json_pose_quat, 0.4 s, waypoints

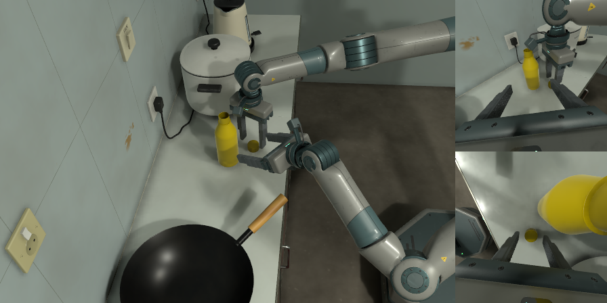R 800 -50 43, 0 0 -100, 89 -46 0, 64. L 770 95 160, 68 -54 -50, -63 -78 0, 104. Camera 636 1018 1150, 16 -67 -73, -99 -15 -8
{"right": {"position": [0.800, -0.050, 0.043], "rotation": [0.000, 0.853, 0.522, -0.002], "gripper": 0.064}, "left": {"position": [0.770, 0.095, 0.160], "rotation": [0.166, 0.817, -0.287, 0.472], "gripper": 0.104}}

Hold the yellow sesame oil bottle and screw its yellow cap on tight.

{"right": {"position": [0.801, -0.050, 0.017], "rotation": [0.001, 0.853, 0.522, -0.002], "gripper": 0.053}, "left": {"position": [0.770, 0.096, 0.159]}}
